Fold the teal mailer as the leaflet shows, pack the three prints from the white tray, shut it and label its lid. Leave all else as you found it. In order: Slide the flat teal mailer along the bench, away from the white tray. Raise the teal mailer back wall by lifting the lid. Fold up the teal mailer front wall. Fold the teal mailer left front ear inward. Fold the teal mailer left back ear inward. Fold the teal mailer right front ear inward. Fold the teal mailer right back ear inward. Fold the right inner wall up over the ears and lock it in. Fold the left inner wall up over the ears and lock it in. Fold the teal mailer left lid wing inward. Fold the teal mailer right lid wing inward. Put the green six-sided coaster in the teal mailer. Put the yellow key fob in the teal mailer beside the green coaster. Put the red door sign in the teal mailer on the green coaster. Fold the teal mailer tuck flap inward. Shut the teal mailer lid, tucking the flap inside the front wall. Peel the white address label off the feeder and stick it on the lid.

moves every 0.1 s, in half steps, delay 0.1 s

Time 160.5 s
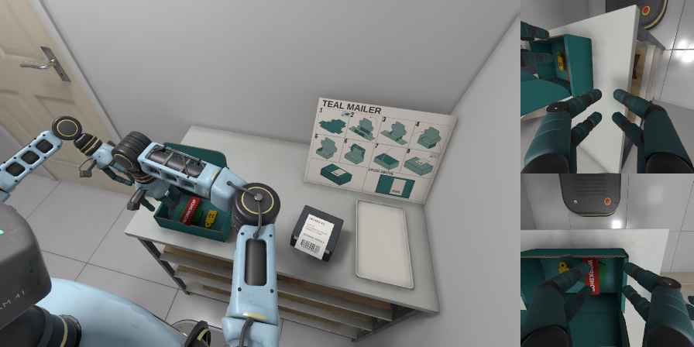C551 R428660351500600500403500526042t519471631i519529631m481530631r481470631e496616316 L396664380556582486421558520014t519516631i519485631m481485631r481515631e328629322

hold
hold
hold
hold
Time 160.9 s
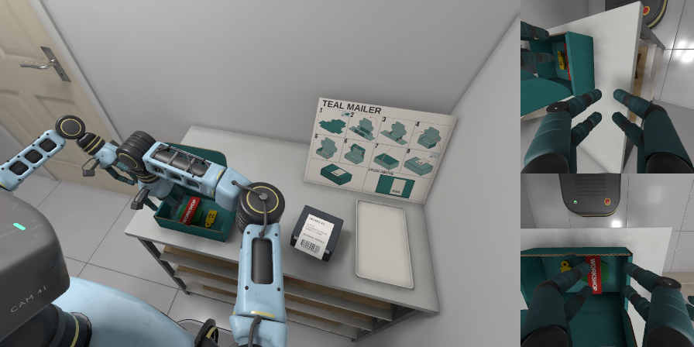C551 R428660351500600500403500526042t519471631i519529631m481530631r481470631e497615316 L396664380556582486421558521014t519516631i519485631m481485631r481515631e328629322

hold
hold
hold
R505496496500502500500 L504500498t500499500i500501500m500501500r500499500
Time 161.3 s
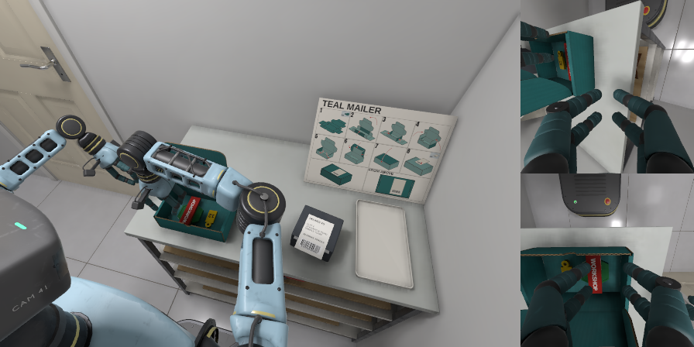C551 R429660351500600500403500526042t519471631i519529631m481530631r481470631e497615316 L397664380556582486421558521014t519516631i519485631m481485631r481515631e328629322

R531484498503510502500 L527506510500500497500
R560468498507520505500t500501500i500498500m500498500r500502500 L554514521497500493500
R574454499513532506500i500499500m500499500r500501500 L580520532497502490500t500495499i500507498m500507498r500493498
R570444501517544510500i500499500m500498500r500501500 L597526537496502488500t500497500i500503500m500503500r500497500
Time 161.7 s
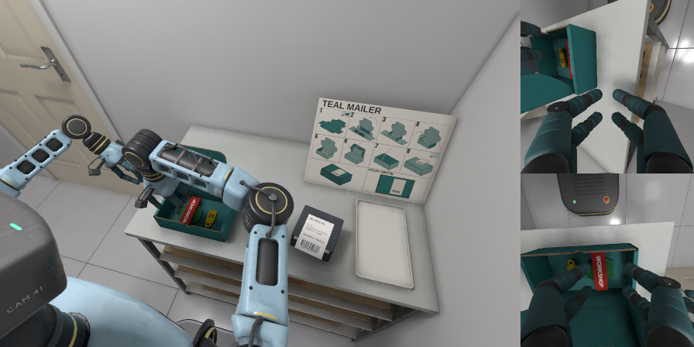C551 R434657351499600502405498532041t519471631i519529631m481529631r481471631e501615316 L402665382558580485422559520012t519515631i519486631m481486631r481514631e330630324

R545430505524560512500t500501500r500501500 L604528537498502486500t500495499i500507498m500507498r500493498
R521418508527572514500i500499500 L608532535497500480500t500499501i500501501m500501501r500499501
R497408510530580516500t500504500i500493499m500493499r500507499 L603532524495500472500t500496498i500506498m500506498r500494498
R487408511530582516500t500501500i500499500m500498500r500501500 L599534509492498463500t500497500i500502501m500502501r500498501
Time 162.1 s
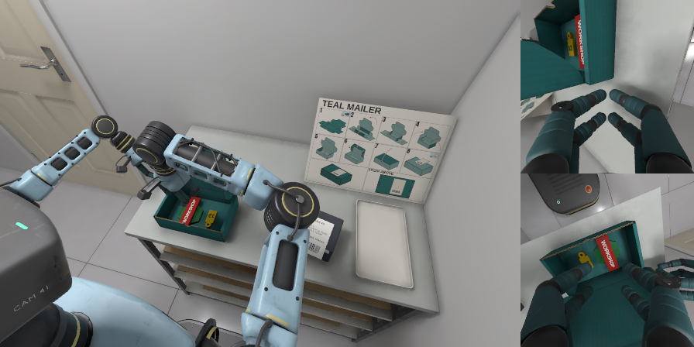C551 R441645352495598517422486561040t519472631i519528631m481528631r481472631e512612314 L419670388564575482428567519003t519510631i519491630m481491630r481509630e342636332

R482408512532582518500t500501500e484448498 L597534491489498453500t500496500i500503501m500503501r500497501
R484410513532582518500i500501500r500499500e477444498 L597532478487498446500t500498501r500498501
R483414520532584518500m500501500e473430493 L590526470487498452500t500496500i500503500m500504500r500497500
R488420531533584519500t500501500i500498500m500498500r500502500e464428492 L577518471491498461500t500496498i500506497m500507497r500493497
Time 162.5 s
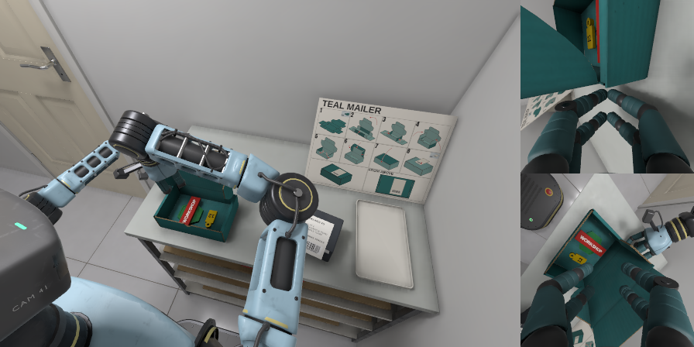C551 R439630355498593536459466585036t519473631i519526631m481526631r481474631e510604314 L435675387581554477447584514000t519507631i519493631m481493631r481507631e351645333

R497436552532580518500i500499500m500500499r500501500e464440492 L551510477495498477500t500491496i500515493m500515493r500485493
R507456569530574516500m500498500 Lt500496498i500507497m500507497r500493497
R517476583524564515500t500501500m500500499 L509500494t500497499i500505498m500505498r500494498
R521488581521552512500m500501500 Lt500498499r500495498
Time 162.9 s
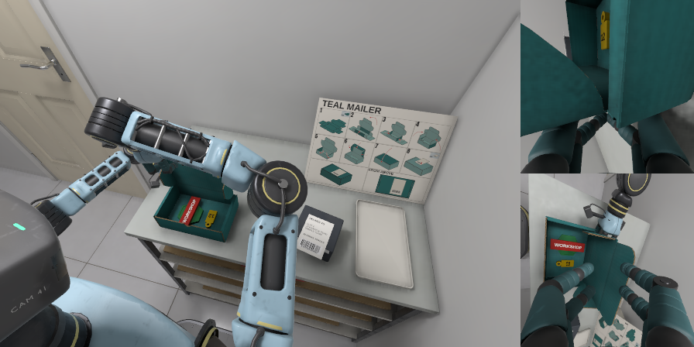C551 R438620365508586550503450586035t519474631i519525631m481525631r481475631e504594312 L443677384587542476459591511000t519506631i519494631m481494631r481506631e355651332

R517496559514534508500m500501500 Lm500504498
R511500530
R506500509 Li500504498r500495498
hold
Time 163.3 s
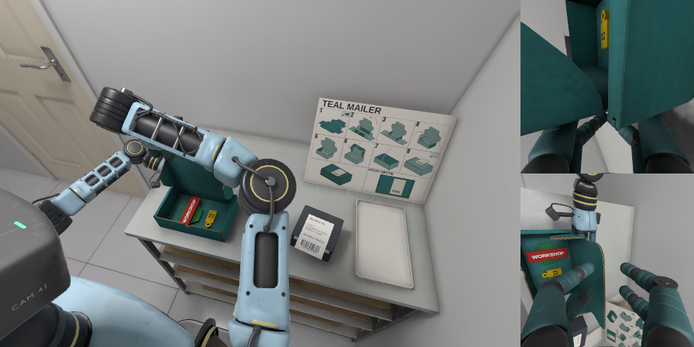C551 R441619374515583554522444580034t519475631i519525631m481525631r481475631e499593313 L443677384588542476459591511000t519507631i519494631m481493631r481506631e355651331

Lt500498499
hold
R502510497503500500500t500502499i500496499m500497499r500503499 L500498497r500496498
R502528497507500497500t500506499i500491498m500492498r500509498 L499498494
R501544496510500497500t500502500i500497500m500497500r500503500 L497498490
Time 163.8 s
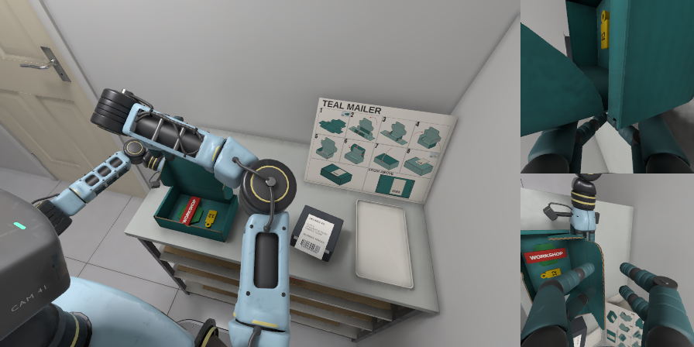C551 R441620374515582555522443580031t519476631i519524631m481524631r481476631e500593313 L443677384588542476459591511000t519507631i519494631m481493631r481506631e355651331

R500554497512500496500t500505499i500492498m500491498r500509498 L496498488m500504498
R500546497512500496500t500500501i500499500m500500501r500500501
R499530494512500496500t500505499i500493498m500494498r500507498
R502512494512500496500t500500501i500501501m500501501r500500501 L501498496r500496498
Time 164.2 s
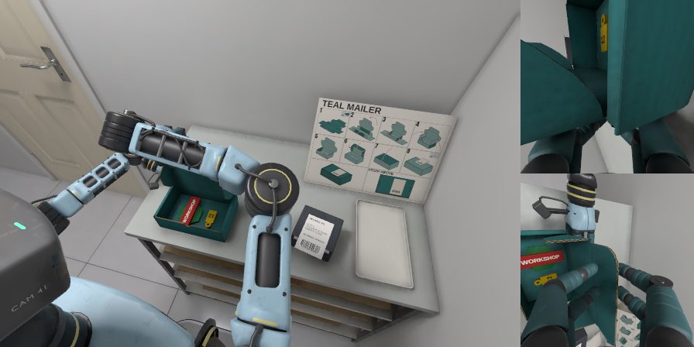C551 R440628374517578560520438576021t519480630i519518629m481518630r481482630e501597314 L442677383588542477459591511000t519507631i519494631m481493631r481506631e354651331

R500504493511500498500t500505499i500494499m500493499r500507499
R502500494511500498500t500499500i500502501m500501501r500499501 Lt500498499
R500500493512500496500t500505499i500494499m500494499r500506499e504494498
R502500494512500496500t500508498i500489497m500490497r500510497
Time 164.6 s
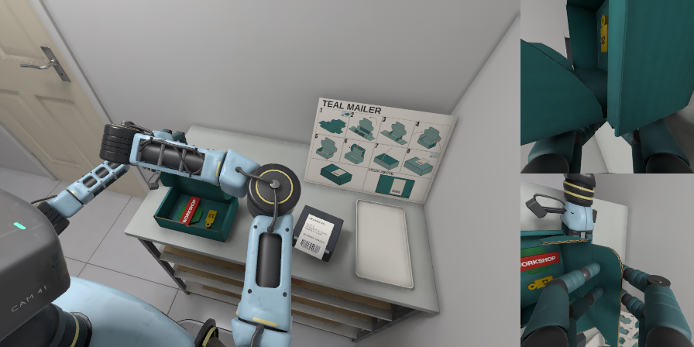C551 R440629374518574565519433571016t519483630i519515630m481515630r481486630e502598314 L442677383588542477459591511000t519507631i519494631m481493631r481506631e354651330

R500500493512500496500t500511496i500484494m500485494r500515494
R501500496511500498500t500506498i500490496m500490496r500511496 Lm500503498
Rt500506498i500490496m500491496r500514494 Li500503498
R501500496512500496500i500492497 Lr500497498
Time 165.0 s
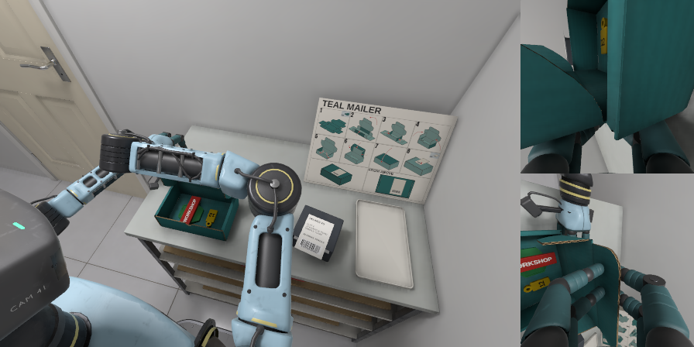C551 R440629373519569569518428567003t519489629i519508628m481509628r481489629e503597313 L442677383588542476459591511000t519507631i519494631m481493631r481506631e354651330

R500502490525500493500r500513494 Lt500496498i500506497m500507497r500494497
R497504483537500489500 Lt500494497i500510495m500511495r500490495
R497506480545500488500i500492496 Lt500495498i500508497m500509497r500492497
R497510480552500485500e486492500 Li500508497
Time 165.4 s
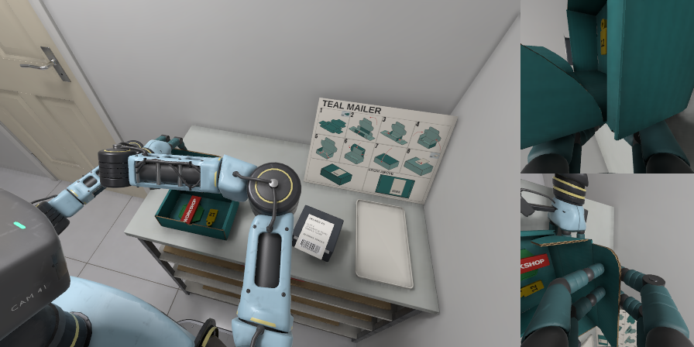C551 R440629372521559578515419557003t519489629i519508628m481509628r481490629e503596313 L442677383588542476459591511000t519506630i519494630m481494630r481506630e354651331

R496514478559500483500 Lt500494498i500509496m500509496r500490496
R496518478560500484500 Lt500493497i500511495m500511495r500488495
R496522478558500484500 Lt500491497i500513494m500513494r500486494
R495526479546500486500 Lt500490496i500516493m500516492r500484492
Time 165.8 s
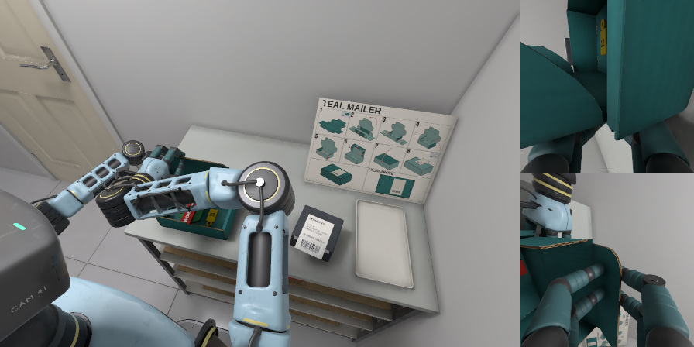C551 R439631369525530592508405529003t519489628i519509628m481509628r481490629e500596314 L442677383588542476459591511000t519506630i519494630m481494631r481505631e354651331

R496528482533500492500t500504498i500491496 Lt500489495i500517491m500518491r500483491
R496530485519500494500m500490496r500510495 Lt500488494i500519490m500519490r500481490
R498534489t500502499i500490495m500489495e480514503
R500536493i500489495r500507497
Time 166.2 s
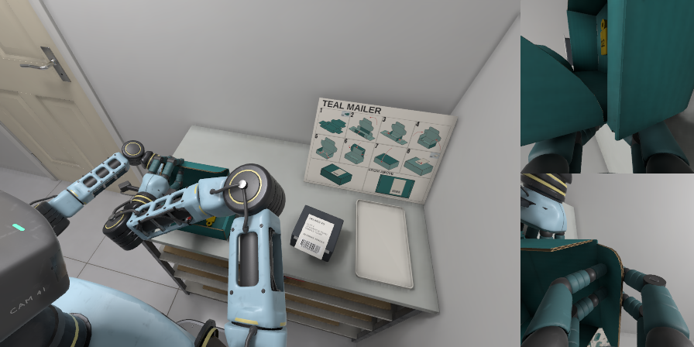C551 R438634367526511596503401510000t519493627i519509628m481510628r481494627e495598314 L443677383588542476459591511000t519505630i519495631m481494631r481505631e354651331

R501536498t500499501i500488494m500488494r500505498 L501500498500500500500
R503534502m500489495
R504530505m500490496r500506497
R503526507t500501500i500491496m500492497
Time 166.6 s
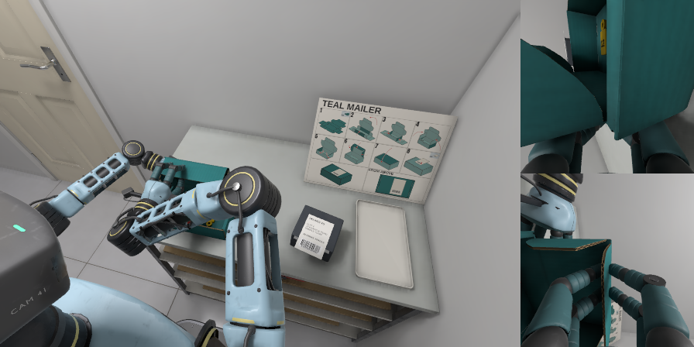C551 R438639366525510596503400509000t519492628i519508627m481508627r481493628e493600315 L443677383587542476459591511000t519505630i519495631m481494631r481505631e354651331

R504524508r500508496
R503518507t500502499r500509495
hold
hold
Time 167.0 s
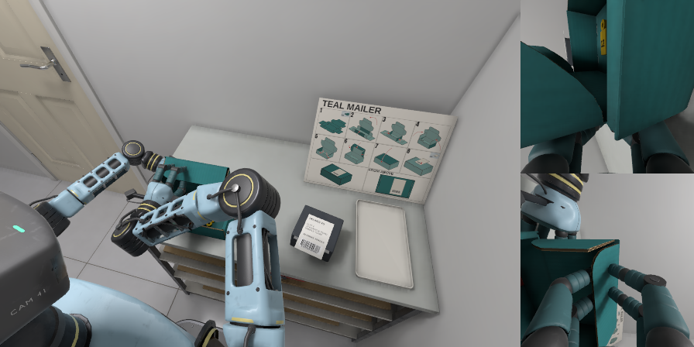C551 R439642367525509596503400509001t519491628i519509627m481508627r481492629e492602315 L443677383587542476459591511000t519505630i519495631m481494631r481505631e354651331

R502510501
hold
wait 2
R499504492493502500500t500501499i500495498m500496498r500505497
R497498483489502502500t500499500i500499500m500499500r500499500
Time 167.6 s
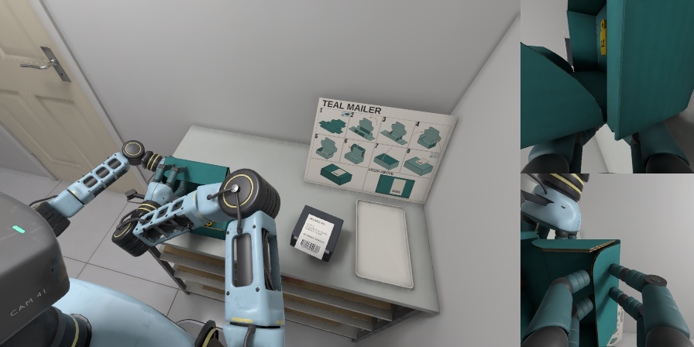C551 R439642367525509596503400508002t519491628i519509628m481509628r481492628e492602315 L443677383587542476459591511000t519505630i519495631m481494631r481505631e354651331

R497486480479500505500t500498500i500502500m500502500r500498500
R497474483475500507500i500501500m500501500r500499500e522480496
R500464490470500508500t500497500i500502499m500502499r500497500
R499458492471500506500t500499500i500499499m500499499r500499500 Lt500492496i500513493m500514493r500487493
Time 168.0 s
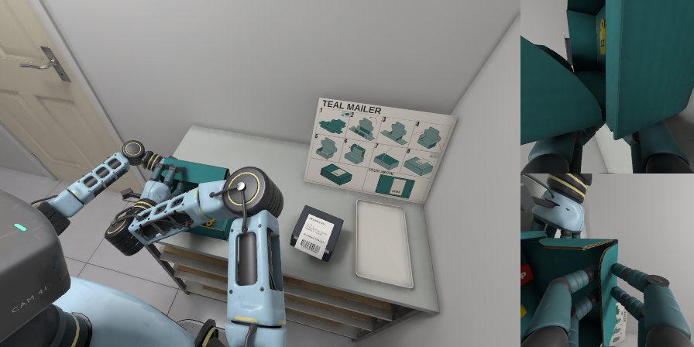C551 R438640365525519595505402518007t519489628i519513628m481512629r481490629e494601315 L443677383587542476459591511000t519505630i519495631m481494631r481505631e354651331

R493458468477500505500t500488501i500512501m500512501r500487501 Lt500495498i500509496m500509496r500491496
R488456445482500504500t500490502i500511502m500512502r500489502e499468492
R486442441473502508500t500485503i500515503m500516503r500484502e502446484 Li500510496m500510496
R491426457455502512500t500492502i500508502m500508502r500491502e513426475 Lt500493496i500512494m500512494r500488494
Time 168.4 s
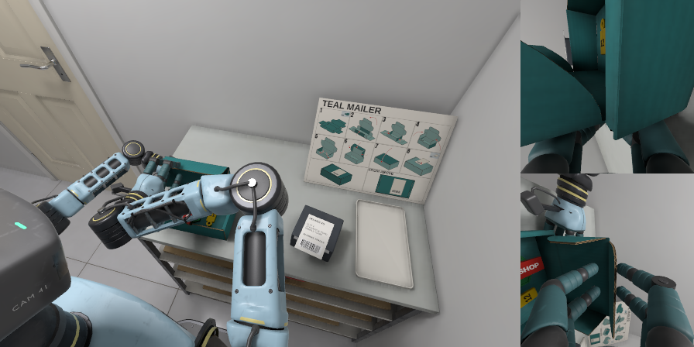C551 R437634360524533591508405531026t519479629i519521629m481522629r481480630e497597314 L443677383588542476459591511000t519506631i519494631m481494631r481505631e354651331

R499416484434502517500t500490501i500509501m500509501r500489501e529424469 Lt500491496i500514493m500514493r500486493
R505420511422500523500t500494500m500505500r500493500e533446474 Lt500495498i500509496m500509496r500491496
R511440537415500526500t500493500i500507500m500507500r500492500
R514464556412498528500t500495500i500506500m500505500
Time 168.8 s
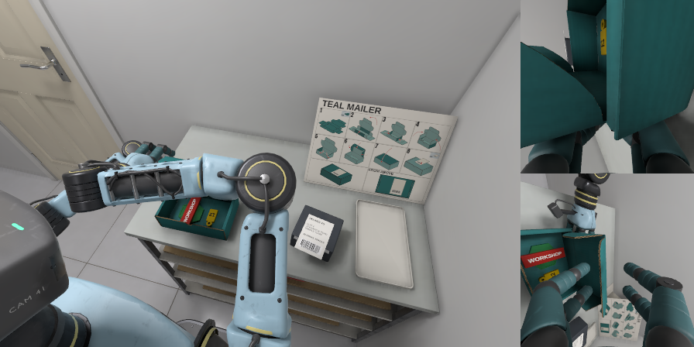C551 R436622357521565573517424562046t519469631i519531631m481531631r481469631e500586310 L443677383588542476459591511000t519506631i519495631m481494631r481505631e354651331

R520488573411498525500t500494500i500506500m500506500r500494500
R523504578414498525500t500495500i500506500m500506500r500494500
R521512574423500522500t500496500 Lt500494497i500510495m500510495r500490495
R520514561436500521500 Lt500492496i500512494m500512494r500488494
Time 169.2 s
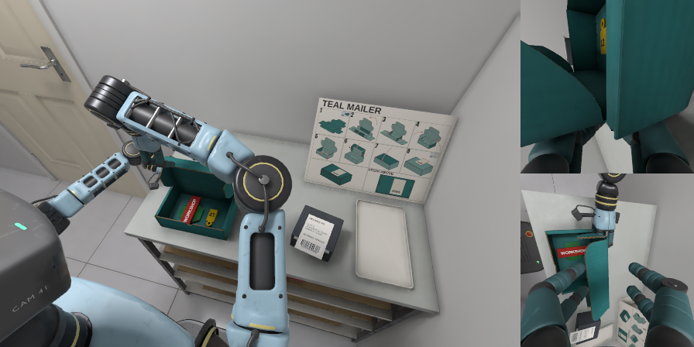C551 R439620369510594532524467591059t519462631i519537631m481537631r481463631e497589312 L443677383588542476459591511000t519506631i519495631m481494631r481506631e354651331

R515510538459500513500 Lt500491496i500514493m500514493r500486493
Lt500490496i500515492m500516492r500484492
Lt500489495i500517491m500518491r500483491
Lt500488494i500519489m500519489r500481489
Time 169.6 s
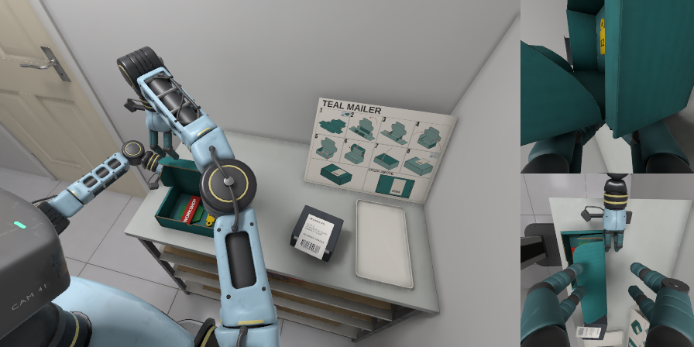C551 R440622375502600508526492596062t519461631i519539631m481539631r481461631e484592312 L442677383588542476459591511000t519506631i519495631m481494631r481505631e354651331

R502500497 Lt500494497i500511495m500511495r500489495
Lt500499499i500504498m500504498r500496498
R501508498500500500500 Li500503498m500503498r500497498
R503522502500496500500
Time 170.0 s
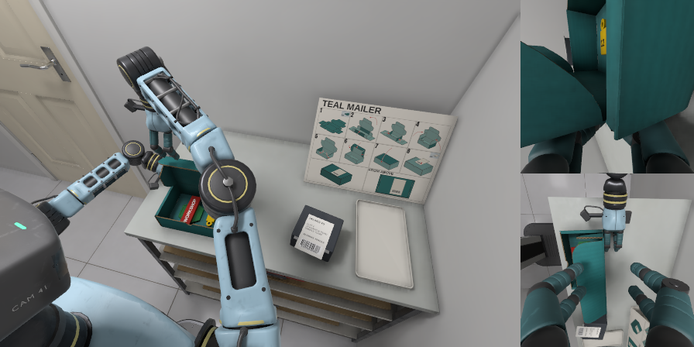C551 R441622375503600509526491596062t519461631i519539631m481539631r481461631e483592312 L443677383588542476459591511000t519507631i519494631m481494631r481506631e354651331

R506536502 Lt500498499
R504544498500496500500
R500542486
R496534470
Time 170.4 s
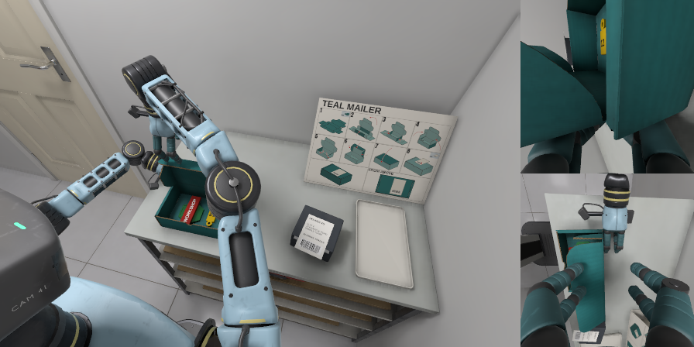C551 R441628375502600509524491597062t519461631i519539631m481539631r481461631e485594313 L443677383588542476459591511000t519507631i519494631m481493631r481506631e354651331

R492528455t500501500i500499500m500499500r500501500
R491530447t500502500e545514505
R490534444t500503500i500495500m500495500r500505500
R489538446t500508499i500486499m500486499r500513499
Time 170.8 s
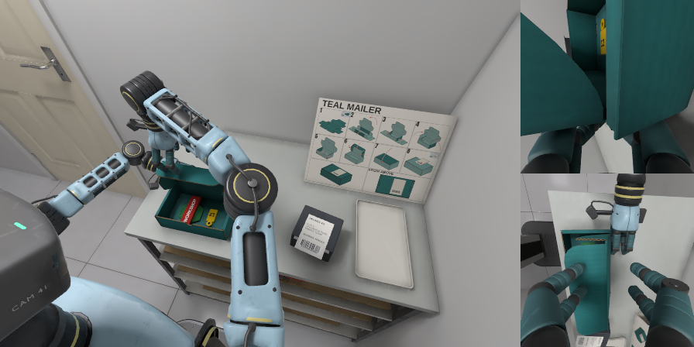C551 R439633369502600509524491597060t519462631i519538631m481538631r481462631e492598314 L442677383588542476459591511000t519507631i519494631m481493631r481506631e354651331

R490542449t500513498i500479497m500479497r500520497 Lm500503498
R490544451t500509499i500486498m500486498r500513498 Lr500497498
R492550455t500504500i500494499m500494499r500504499
R493556461t500497501i500504501m500504501r500495501
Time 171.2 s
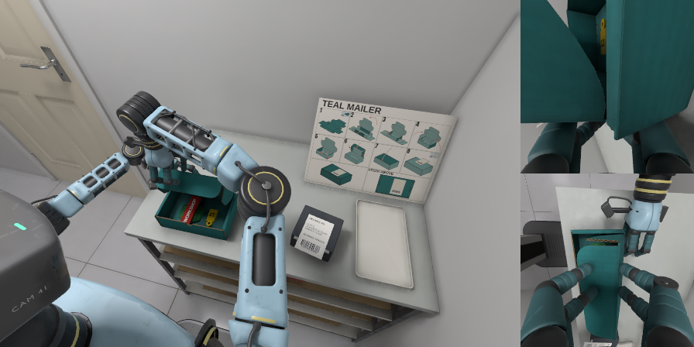C551 R437639361502600509524491597032t519474630i519522629m481522629r481478629e498601315 L442677383588542476459591511000t519507631i519494631m481493630r481506631e354651331

R495560469503500500500t500495501i500508502m500508502r500492502
R496560475508500499500t500495501i500509502m500509502r500492502 Li500503498
R496554478523500495500t500499501i500505501m500505501r500495502
R498548479541500490500r500497501e521502498 Lt500499499
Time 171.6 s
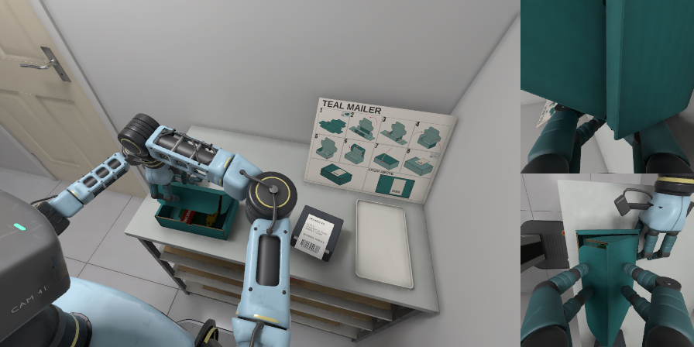C551 R436649356503599511524488596045t519468631i519529631m481529631r481470630e502605315 L443677383588542476459591511000t519507630i519494630m481493630r481506630e354651331

R498542479554500487500t500503499i500495499m500494499r500505499e521488495 Lt500497499i500506498m500506498r500494498
R496540478555500488500t500506499i500490498m500490498r500511498 Lt500492496i500512494m500512494r500488494
R496538478550500489500 Lt500490496i500515493m500515493r500485493
R497536480539500491500t500505500i500493499m500493499r500509499 Lt500489495i500516492m500517492r500483492
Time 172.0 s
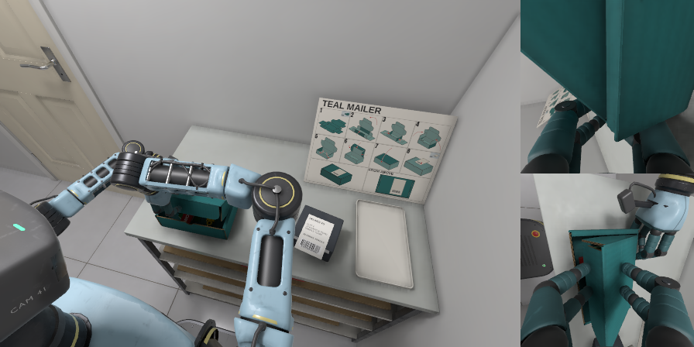C551 R435656353510592538522461589036t519472630i519524630m481524630r481473630e505605315 L443677383588542476459591511000t519506630i519494630m481494630r481506630e354651331

R497532483523498495500t500504499i500495499m500495499 Lt500489495i500518491m500518491r500482491
R498528486508498499500 Lt500489495
R499522487496500502500t500501500i500498500m500498500r500503500 Lr500482490
R498516489487500505500t500499500i500501500m500501500r500500499 Lt500488494i500518490m500519490r500481490
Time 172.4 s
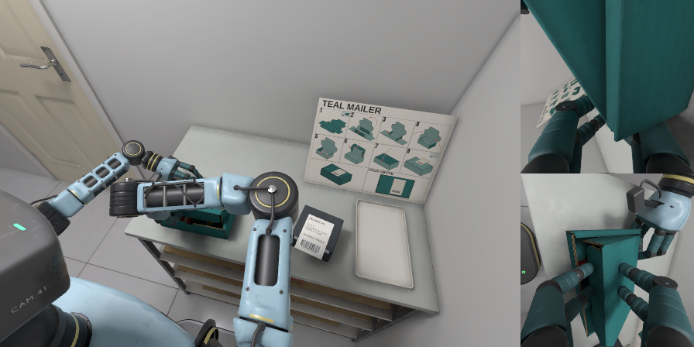C551 R435661351512586550520449584032t519474630i519522630m481522630r481475630e504605315 L443677383588542476459591511000t519506630i519495630m481494630r481505630e354651331

R498512489481500506500t500497500i500502500m500502500r500499499
R498506486477500505500t500496500i500503500m500503500r500497499
R497504483474500506500t500499500i500501500m500501500r500500499 Lt500488495
R497502480468500507500t500498500i500502500m500502500r500498500
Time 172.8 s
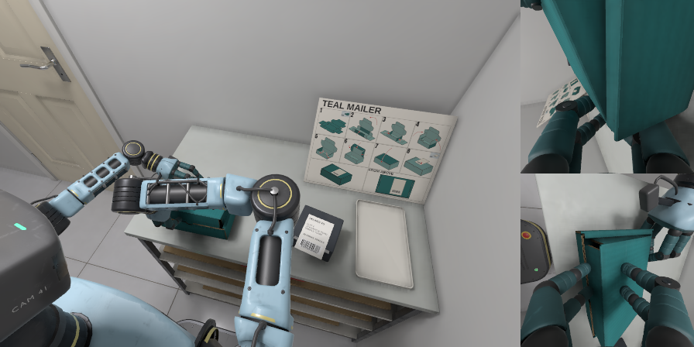C551 R434663349510591541522458588040t519470630i519526630m481526630r481472630e504607315 L443677383587542476459591511000t519506630i519495630m481495630r481505631e354651331

R497502480473500508500t500492501i500512501m500512501r500491501 Lt500489495i500517491m500517491r500483491
Rt500491500i500515500m500515500r500490501 Lt500488494i500519490m500519490r500481490
R500500493490500503500t500493500i500515500m500515500
Rt500497500i500509500
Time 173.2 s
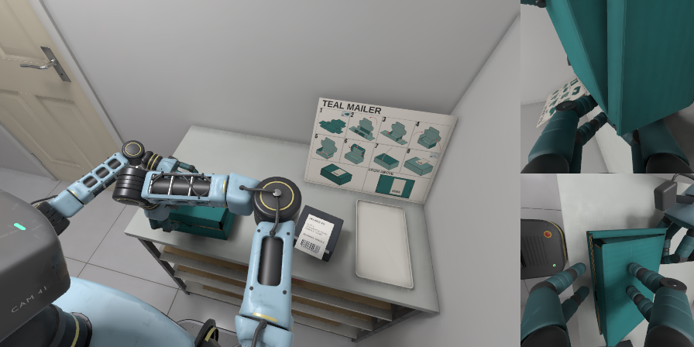C551 R434663346507596528523471593058t519463631i519537631m481537631r481464631e505610315 L442677383588542476459591511000t519505630i519495630m481495630r481505631e354651331

Ri500501500m500501500
Ri500497500m500497500
Rt500498500i500498500m500497500r500497500 Lt500494497i500510495m500510495r500490495
R501504498494498501500 Lt500499499i500503498m500504498r500496498
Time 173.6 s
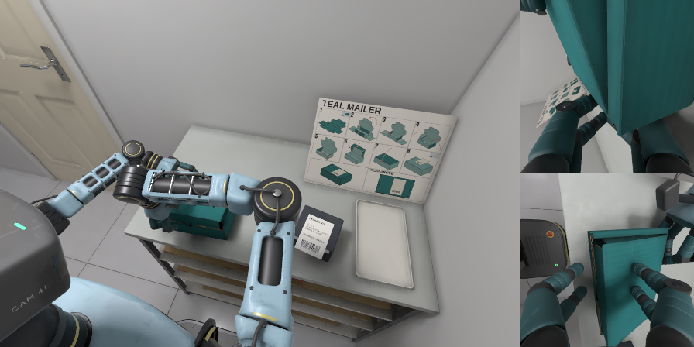C551 R434663346506596527523473593063t519461631i519541630m481541631r481462631e505610315 L442677383588542476459591511000t519505630i519495631m481495631r481505631e354651331

R501510498488496504500 Lm500503498r500497498
R501516496488496504500 Lt500499499
R500520493i500500501m500500501
R500522493
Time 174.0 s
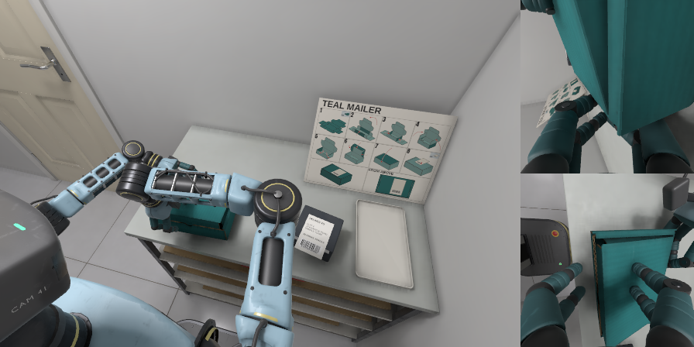C551 R434665345505597522522478595065t519459631i519541630m481540630r481460631e505611315 L443677383588542476459591511000t519507630i519494630m481493630r481506631e354651331

R499522494
R501520496 L500496503
R501516496 L500496507500498500500
R501512498 L502494511500496500500
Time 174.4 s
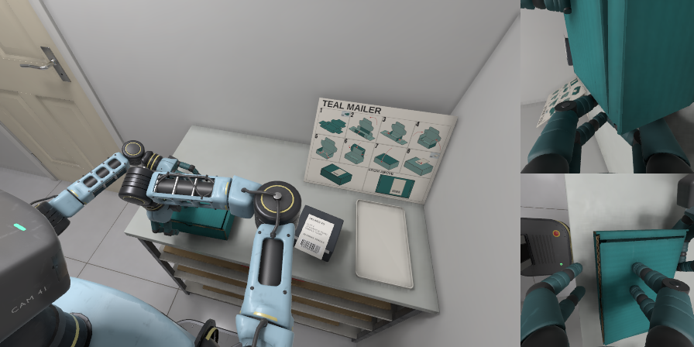C551 R433668345505598521522478595065t519459631i519541631m481541631r481460631e505613315 L442677383588542476459591511000t519507630i519494630m481493630r481506631e354651331

R501510498 L501494513500494500500
L501494513500494500500m500503498r500497498
Ri500499500 L499494512502494501500
Li500503499
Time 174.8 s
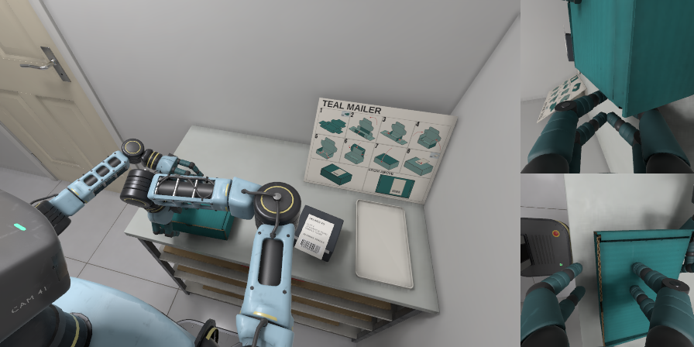C551 R433670345505598521522478595065t519459631i519541631m481541631r481460631e505614315 L442676385588542479459591510000t519507630i519494630m481493630r481506630e355651331

Rm500499500 L500496503m500503499
hold
hold
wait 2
R501494498e500488500 L501492498e500488503
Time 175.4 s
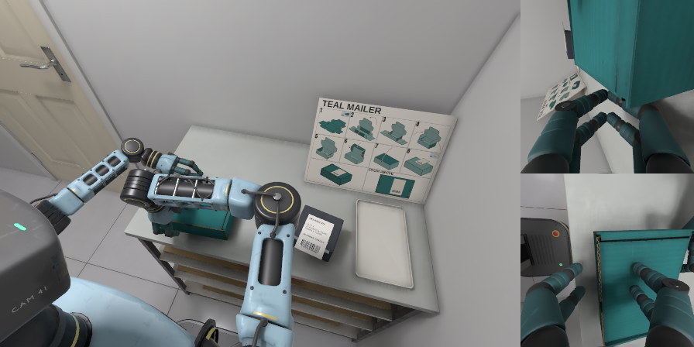C551 R433670345505598521522478595065t519459631i519541631m481541631r481460631e505614315 L442675386588543480459591510000t519507630i519494630m481493630r481506630e354651331

R501482498e500478500 L501480498e500476503
R501466498e500462500 L501464498e500462503
R502450497e500452500 L502450497500500500500e500452503
R502436497e500446500 L502436497e500446503
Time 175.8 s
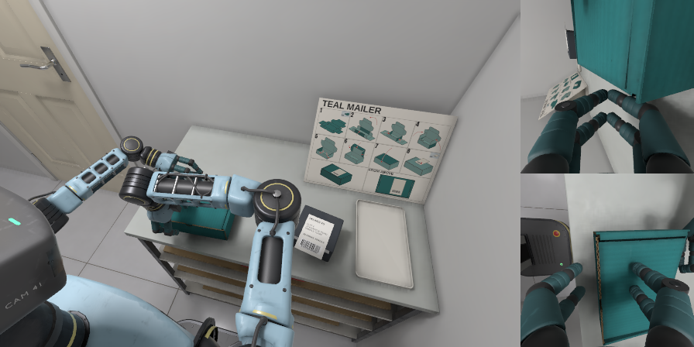C551 R433668345505598521522479595065t519459631i519540631m481540631r481460631e505611315 L442673387588542480459591509000t519507630i519494630m481493630r481506630e354648332

R502438497e500446500 L502438497e500444503
R500442497e497448500 L500440497e503446502
R500442497e497446500 L500442497e503446502
R500446497e497448500 L500446497e504448501
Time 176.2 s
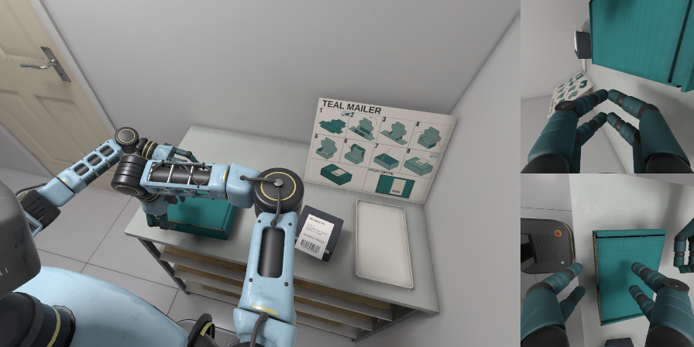C551 R433658345505598521522479595065t519459631i519540631m481540631r481460631e505602315 L443663387588542480459591509000t519507630i519494630m481493630r481506630e354639332

R502444497e500446500 L502446497m500504499e504446501
R502446497e500446500 L502446497e504446501
R502446497e500446500 L502444497e503444502
R501444498e500446500 L502442497r500496499e503444502
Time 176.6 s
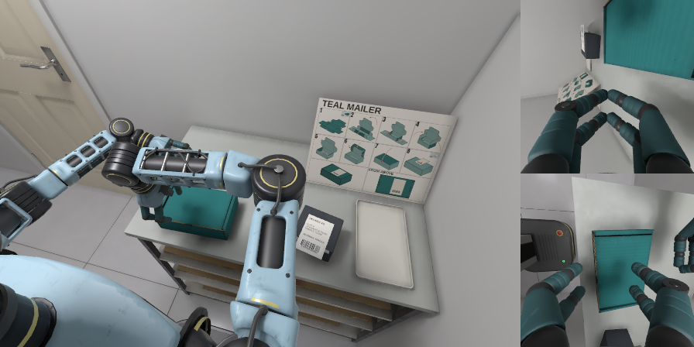C551 R433649345505598521522479595065t519459631i519540631m481540631r481460631e505593315 L442654387588542480459591509000t519507630i519494630m481493630r481506630e354630332

R501442498e500446500 L501442498e503444502
R501444498e500446500 L501444498e503446502
R502448497e500450500 L500448497e504448501
R502448497e500448500 L501448496e504448501
